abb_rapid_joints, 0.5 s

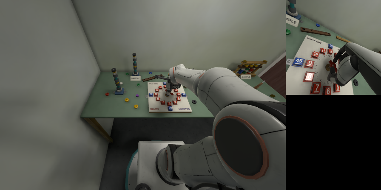R joints 4 -9 131 -28 32 23, 526 -48 841, -6 1 -100, 94 -34 -6, 10, tips 25 45 155, 25 89 157, 9 63 93, -15 60 83, -31 58 75. Torso joints 348. Base. Head 0 50. Camera 18 156 1410, 64 0 -77, 0 -100 0
MoveAbsJ [4.2,-9.4,131.2,-28.2,31.6,23.0], vmax, fine, tool0;
g_MoveTo 10.2;
Set_thumb [24.8,44.8,154.7];
Set_index [24.6,89.2,157.0];
Set_middle [9.1,63.2,93.3];
Set_ring [-14.5,59.6,82.9];
Set_little [-31.0,57.8,75.3];
Set_torso [347.5];
Set_base [0.0,0.0,0.0];
Set_head [0.0,50.0];

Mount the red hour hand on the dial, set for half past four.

MoveAbsJ [4.2,-8.4,131.4,-28.6,31.0,24.2], vmax, fine, tool0;
g_MoveTo 0.0;
Set_thumb [25.5,47.9,153.6];
Set_index [24.8,86.8,156.2];
Set_middle [9.2,63.2,93.4];
Set_ring [-14.6,59.6,82.8];
Set_little [-30.4,57.9,75.4];
Set_base [0.0,-0.1,0.0];
Set_head [0.1,50.1];
